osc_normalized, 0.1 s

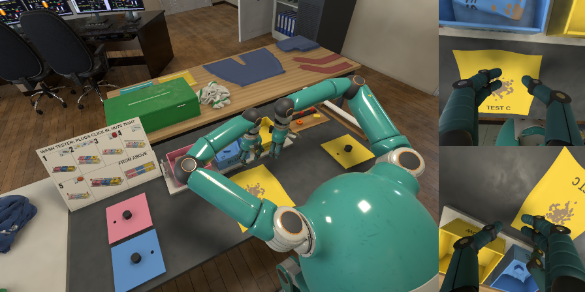R 412 12 126, -1 0 -100, -54 84 1, 30, tips 0 -24 146, 12 24 146, -12 23 146. L 446 126 107, 0 0 -100, -1 -100 0, 33, tips 0 25 145, 12 -25 147, -12 -25 147. Base. Camera -93 468 850, 66 -25 -71, -43 -90 -9

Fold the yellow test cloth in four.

[-0.069, 0.053, -0.012, 0.003, 0.005, -0.046, 0.51, 0.000, 0.000, 0.000, 0.000, 0.000, 0.000, 0.000, 0.000, 0.000, 0.002, 0.018, -0.019, 0.000, 0.000, 0.000, 0.49, 0.000, 0.000, 0.000, 0.000, 0.000, 0.000, 0.000, 0.000, 0.000, 0.000, 0.000, 0.000]
